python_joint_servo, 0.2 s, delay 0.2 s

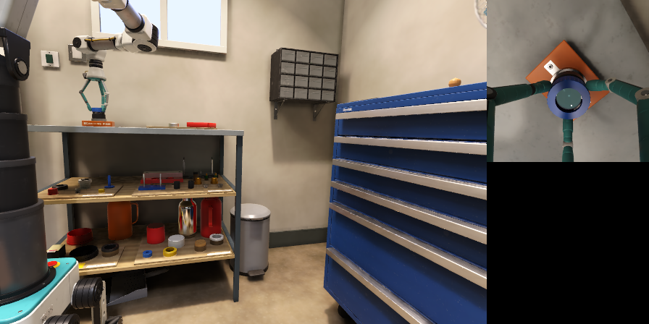R joints 80 19 -85 85 80 -90 128, 632 -16 936, 0 0 -100, 47 -89 0, 55, tips 0 -32 198, 29 18 199, -30 18 199. Torso joints 407. Base. Camera -746 -520 849, 98 -18 -13, -18 -98 3
arm.servo_j([1.404, 0.329, -1.491, 1.483, 1.395, -1.579, 2.233])
arm.gripper.move(0.055)
arm.move_thumb(0.000, -0.032, 0.198)
arm.move_index(0.029, 0.018, 0.199)
arm.move_middle(-0.030, 0.018, 0.199)
torso.move(0.407)
base.move(0.000, 0.000, 0.000)

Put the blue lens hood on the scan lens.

arm.servo_j([1.414, 0.334, -1.502, 1.485, 1.407, -1.572, 1.886])
arm.gripper.move(0.061)
arm.move_thumb(0.000, -0.036, 0.199)
arm.move_index(0.032, 0.020, 0.199)
arm.move_middle(-0.033, 0.020, 0.200)
